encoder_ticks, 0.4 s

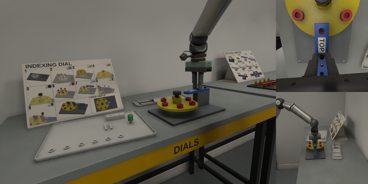R joints 58 33 -46 101 27 58 -119, 23 -510 109, 0 0 -100, 9 -100 0, 18. Torso joints 498. Camera 587 10 260, -42 -88 -22, -89 44 -6
2708,2422,1529,3192,2355,2712,693,18,498

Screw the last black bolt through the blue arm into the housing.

2779,2388,1632,3194,2286,2689,271,18,498
